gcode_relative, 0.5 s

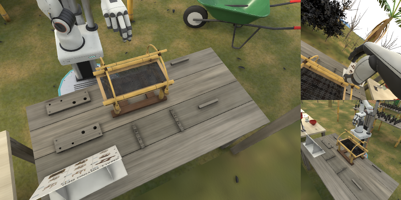R 416 296 503, 42 3 -90, 90 7 43, 65, tips 21 23 176, 34 110 178, 9 110 178, -14 58 94, -30 55 85. Base. Camera 1160 146 1189, -45 20 -87, 31 95 6

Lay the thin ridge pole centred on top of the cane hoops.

G91 G1 X-0.4 Y-0.1 Z-5.3 A0.0 B0.0 C0.0 S64.5
